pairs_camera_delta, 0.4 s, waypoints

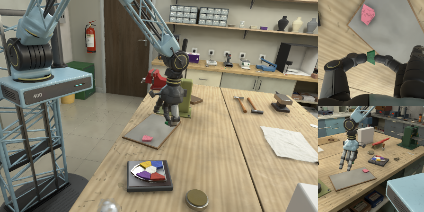R 45 71 935, -8 92 39, -29 -40 87, 18, tips 0 -22 158, 30 117 164, 0 19 160, -30 111 167. Camera 509, 7 -92 -39

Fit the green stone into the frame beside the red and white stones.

position x=-11 y=+29 z=-73 rotation rx=-2.8 ry=+30.4 rz=+13.1 grip=-15 thumb thumb_x=+0 thumb_y=+2 thumb_z=-1 index index_x=+0 index_y=+0 index_z=+0 middle middle_x=+0 middle_y=-3 middle_z=-1 ring ring_x=+0 ring_y=+0 ring_z=+0
